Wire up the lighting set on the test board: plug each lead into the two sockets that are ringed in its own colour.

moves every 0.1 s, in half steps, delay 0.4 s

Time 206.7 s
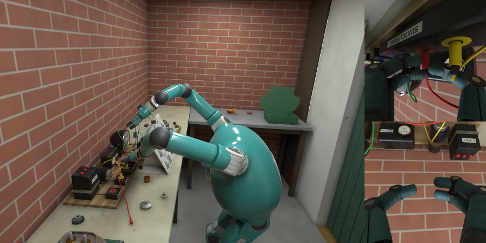C518 R432603554425566499503502400026t500478630i512521631m488521631e507567622 L426668574446558561424499435004t500513628i512488631m488495628e481592481

L498526500
L498526498
hold
L500526500
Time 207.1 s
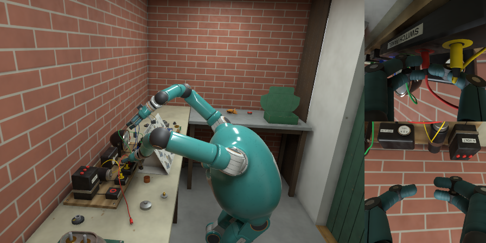C518 R432603554425566499503502400026t500478630i512521631m488521631e506567622 L426669574447558561424499435005t500513627i512488631m488495628e481592481

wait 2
L500520502
L502514504
L502518504
L500522504
L500528504
L500532504
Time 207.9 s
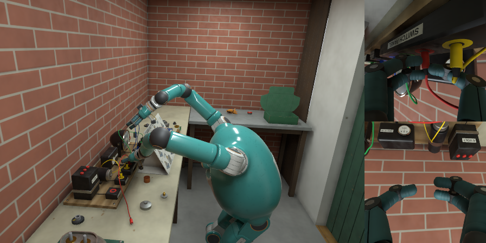C518 R432603554425566499503502400026t500478630i512521631m488521631e507567622 L426669574447559561424499435005t500513628i512488631m488495628e481592482

L502534502
hold
L502534504
hold
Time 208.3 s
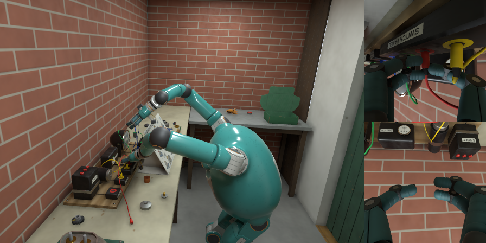C518 R432603554425566499503502400026t500478630i512521631m488521631e507567622 L426669575446558561424499435005t500513628i512488631m488494628e481593482

L501532506
L498532504
hold
L498532500
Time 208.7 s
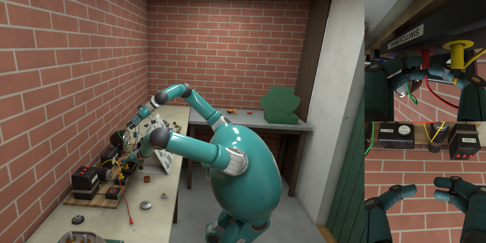C518 R432603554425566499503502400026t500478630i512521631m488521631e507567622 L426669575446558561424499435005t500513627i512488631m488494628e480593482

L500532500
L502532502
hold
hold
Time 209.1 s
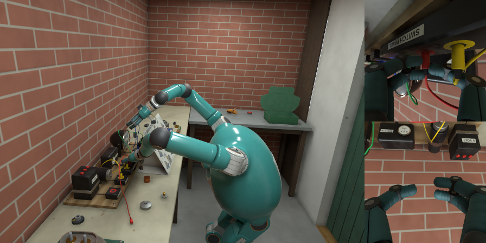C518 R432603554425566499503502400026t500478630i512521631m488521631e507567622 L426669575446558561424499435005t500513627i512488631m488494628e480593482

L502524502t500489495i500512494m500507497
L500516502t500497498i500503497m500498500
L500508502t500506502i500494499m500489502
L502498500t500509503i500491500m500486502
L504488498t500510504i500490501m500486502
L505480493t500506501i500494501m500493501
L509476489t500502499i500498500
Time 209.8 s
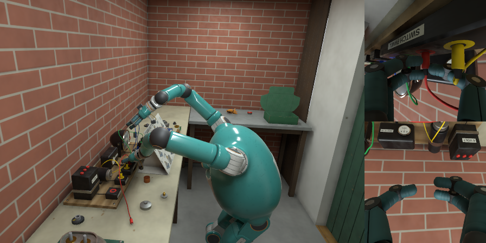C518 R432603554425566499503502400026t500478630i512521631m488521631e507567622 L426669575447559561424499435006t500513627i512488630m488492628e481592482

L512468485t500500499
L524466475t500499500
L529468469
L520480478
